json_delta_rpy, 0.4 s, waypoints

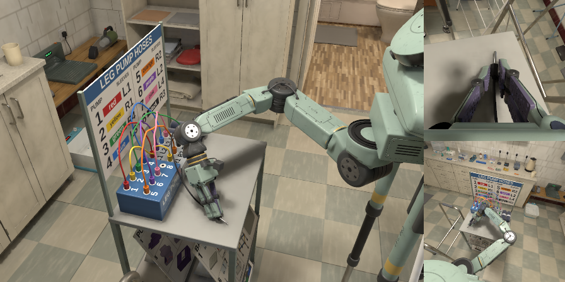R 629 118 24, -45 50 -74, 44 85 31, 15. Camera 479 859 858, 17 -78 -60, -98 -20 -1

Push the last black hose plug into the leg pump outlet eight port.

{"arm": {"position": {"x": -1.6, "y": 0.7, "z": 14.6}, "rotation": {"roll": -0.2, "pitch": -0.4, "yaw": 0.1}, "grip": 0.04}}
